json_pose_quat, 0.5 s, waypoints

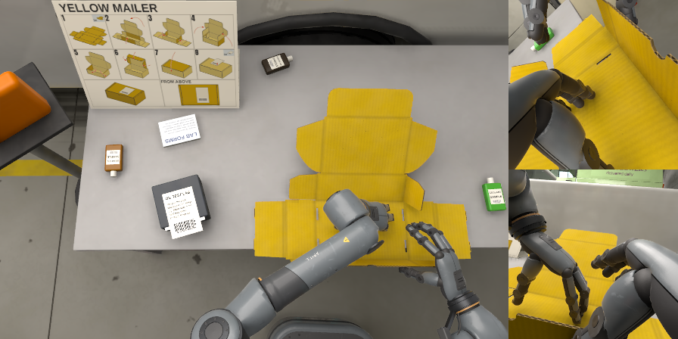R 480 -84 90, 44 59 -68, 86 -7 50, 96, tips 15 -6 124, 29 106 123, 6 107 125, -18 107 121. L 545 9 23, 1 7 -100, -10 99 7, 96, tips 17 13 122, 29 -106 123, 6 -107 125, -18 -107 121. Base. Camera 423 293 1014, 25 0 -97, 4 -100 1
{"right": {"position": [0.480, -0.084, 0.090], "rotation": [0.035, -0.612, -0.682, -0.398], "gripper": 0.096, "thumb": [0.015, -0.006, 0.124], "index": [0.029, 0.106, 0.123], "middle": [0.006, 0.107, 0.125], "ring": [-0.018, 0.107, 0.121]}, "left": {"position": [0.545, 0.009, 0.023], "rotation": [0.006, -0.051, 0.998, 0.036], "gripper": 0.096, "thumb": [0.017, 0.013, 0.122], "index": [0.029, -0.106, 0.123], "middle": [0.006, -0.107, 0.125], "ring": [-0.018, -0.107, 0.121]}, "base": [0.000, 0.000, 0.000]}

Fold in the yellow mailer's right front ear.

{"right": {"position": [0.481, -0.163, 0.068], "rotation": [0.036, -0.616, -0.673, -0.407], "thumb": [0.017, -0.012, 0.122], "index": [0.029, 0.106, 0.124]}, "left": {"position": [0.543, 0.012, 0.014], "rotation": [-0.003, -0.049, 0.997, 0.054], "middle": [0.006, -0.101, 0.127]}}
